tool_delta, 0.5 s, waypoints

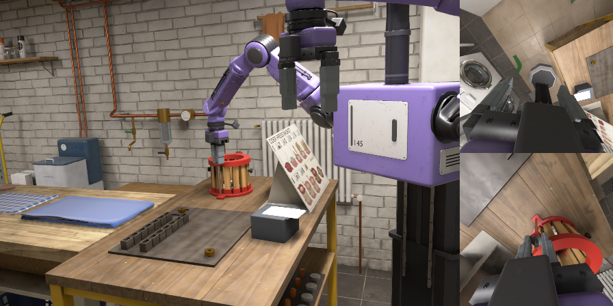R -65 334 1615, 0 100 0, -62 0 79, 23. L 132 58 720, 0 100 0, -49 0 87, 94. Base. Camera 494, -1 19 98, 100 6 0

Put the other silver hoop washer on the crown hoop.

R504499484500500499521 L500500500 B500500500
